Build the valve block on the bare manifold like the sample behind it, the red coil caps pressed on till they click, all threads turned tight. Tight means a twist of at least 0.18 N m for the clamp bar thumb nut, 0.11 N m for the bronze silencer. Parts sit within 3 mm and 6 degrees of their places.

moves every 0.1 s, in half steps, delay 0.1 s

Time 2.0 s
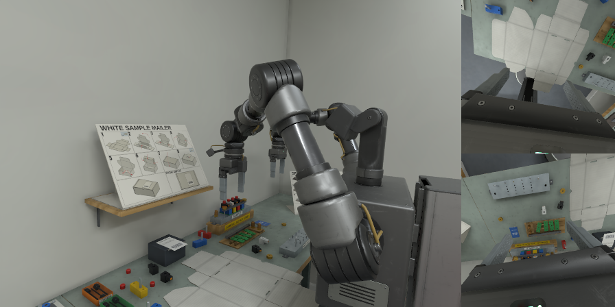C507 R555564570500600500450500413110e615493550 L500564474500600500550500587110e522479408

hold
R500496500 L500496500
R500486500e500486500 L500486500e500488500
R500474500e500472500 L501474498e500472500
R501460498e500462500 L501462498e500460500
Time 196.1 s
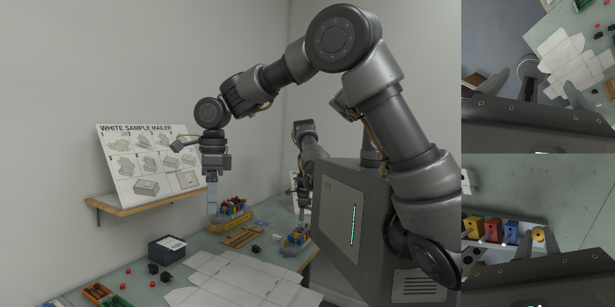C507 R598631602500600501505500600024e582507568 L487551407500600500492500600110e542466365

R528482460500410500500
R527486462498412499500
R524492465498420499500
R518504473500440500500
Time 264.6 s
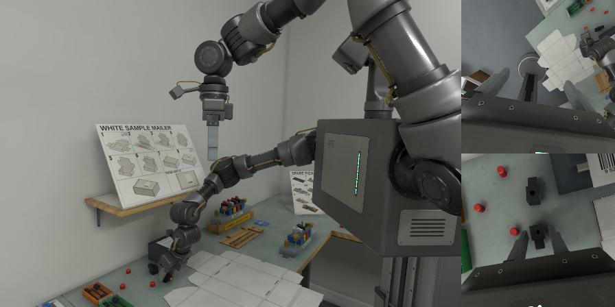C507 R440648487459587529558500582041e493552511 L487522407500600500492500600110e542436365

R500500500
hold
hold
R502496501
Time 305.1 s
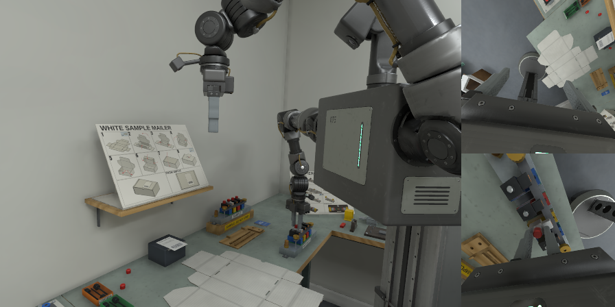C507 R582629569500600500564500423024e567498577 L487507407500600500492500600110e542421364

R500492500
R498470499
R491458496501504503500
R471464485505514509500
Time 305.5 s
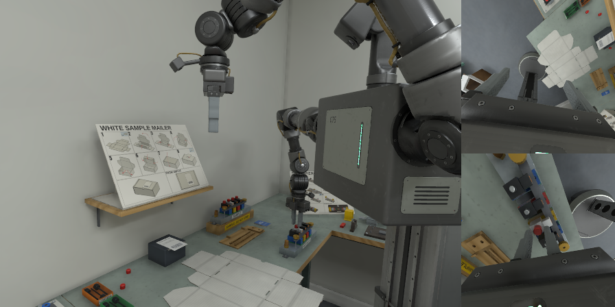C507 R581624569499600501563501423024e565493576 L487507407500600500492500600110e542421364

R448480473506528516500
R425496463509540526500
R407508458508546532509
R402512455507548534500
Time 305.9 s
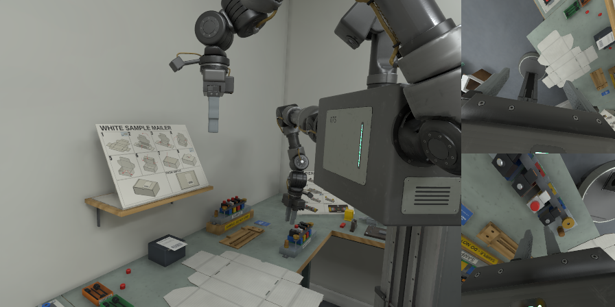C507 R566622562484598509540514409024e566494576 L487507407500600500492500600110e542421364

R402510455505548535500
R402508453501548538500
R403506452499546537500
R403506452497542536500
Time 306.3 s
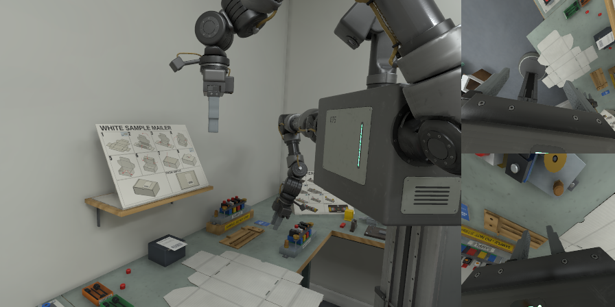C507 R546624553465592519502521402033e569506577 L487507407500600500492500600110e542421364

R403506452496536533500
R405506452495532531500
R407504453494528528500
R408502451495524526500
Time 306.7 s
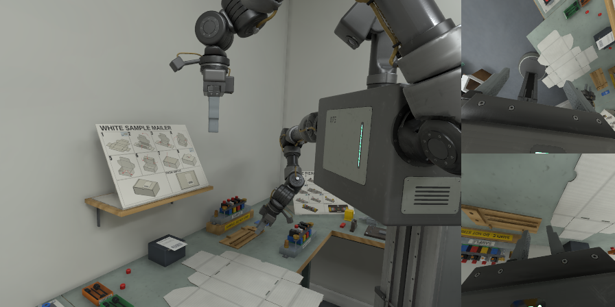C507 R526625543451583527474516405033e571524574 L487507407500600500492500600110e542421364

R406502451494520524500
R406502451496516520500
R406502451497514518500
R406502451495512515500
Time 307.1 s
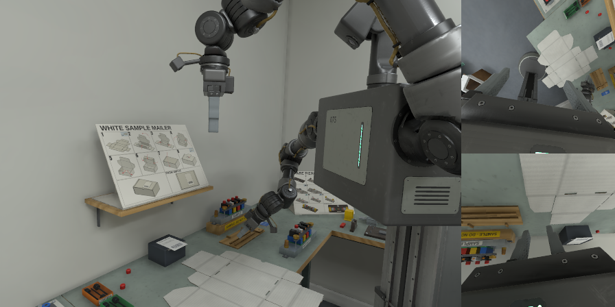C507 R506626533443576531460507409033e569544567 L487507407500600500492500600110e542421364

R406500451496510514500e463570455
R408500451498508510500
R409500449497506507500
R409500449497504507500
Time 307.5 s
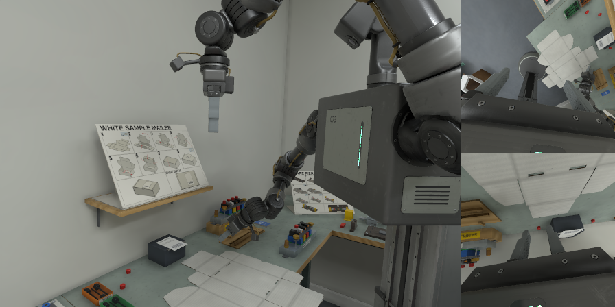C507 R486626523439572534453502411033e561557558 L487507407500600500492500600110e542421364

R410500450498504506500
R409500448
R411498448
R411498448
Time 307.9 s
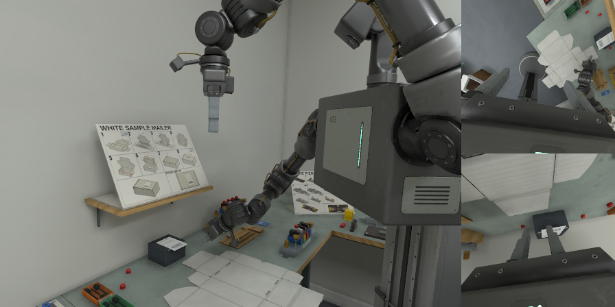C507 R467626512438571534452500412033e552568546 L487507407500600500492500600110e542421364

R411498448
R409498448
R409498448
R411500448
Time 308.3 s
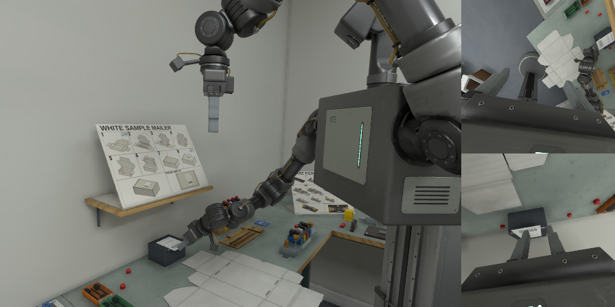C507 R448626502438571534452500412033e541576530 L487507407500600500492500600110e542421364

R410498450
R410498450
R416498453e434492430
R431500459
